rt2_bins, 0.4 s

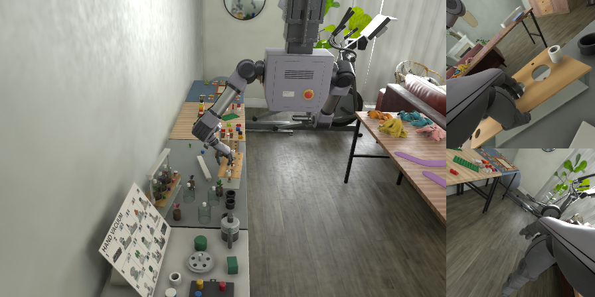R 619 -250 203, 0 0 -100, 100 0 0, 96, tips 15 -12 123, 26 105 124, 5 106 125, -16 106 122, -40 102 103. L 197 332 82, 2 0 -100, 8 100 0, 32, tips 15 -24 124, 23 -71 125, 5 -71 125, -12 -43 55, -28 -40 51. Base. Camera -1537 257 1092, 89 4 -46, 5 -100 1

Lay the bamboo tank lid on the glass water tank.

0 128 128 128 128 128 128 0 128 128 128 128 128 128 128 128 128 128 128 128 128 128 128 128 128 124 128 128 128 208 126 145 134 129 119 130 128 120 131 128 128 128 128 128 128 128 128 128
